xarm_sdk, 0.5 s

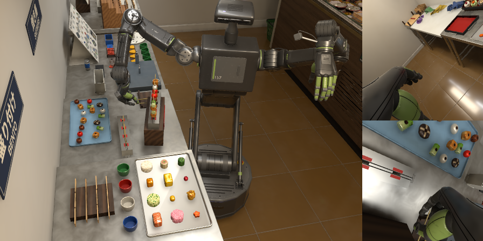R 172 -466 83, -24 66 -72, -24 -75 -61, 6, tips 15 32 124, 15 62 125, 6 44 74, -10 40 66, -21 39 60. L 481 290 431, 0 0 -100, -100 0 0, 96, tips 15 12 123, 21 -106 124, 4 -106 125, -13 -107 122, -28 -104 102. Base. Camera 1628 -174 1161, -78 -3 -63, -6 100 3
right.set_servo_cartesian([172.4, -466.3, 83.1, -139.5, 19.7, -1.5])
right.set_gripper_position(57)
right.move_thumb(15.4, 31.5, 124.3)
right.move_index(15.5, 62.2, 125.3)
right.move_middle(6.4, 43.6, 74.1)
right.move_ring(-9.6, 40.4, 66.1)
right.move_little(-21.0, 39.0, 59.6)
left.set_servo_cartesian([480.6, 290.1, 431.4, 179.9, 0.0, -90.0])
left.set_gripper_position(850)
left.move_thumb(15.1, 12.0, 123.1)
left.move_index(21.1, -105.6, 124.2)
left.move_middle(4.0, -106.2, 125.3)
left.move_ring(-12.5, -106.9, 121.5)
left.move_little(-28.1, -104.4, 102.2)
base.move(0.0, 0.0, 0.0)

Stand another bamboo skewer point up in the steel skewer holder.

right.set_servo_cartesian([108.5, -449.8, 71.4, -151.6, 39.9, -30.8])
right.move_thumb(15.4, 31.6, 124.3)
right.move_index(15.4, 62.3, 125.2)
right.move_middle(6.3, 43.6, 74.2)
right.move_ring(-9.6, 40.5, 65.5)
right.move_little(-20.7, 38.9, 59.6)
left.set_servo_cartesian([480.6, 289.9, 431.4, 179.9, -0.1, -90.0])
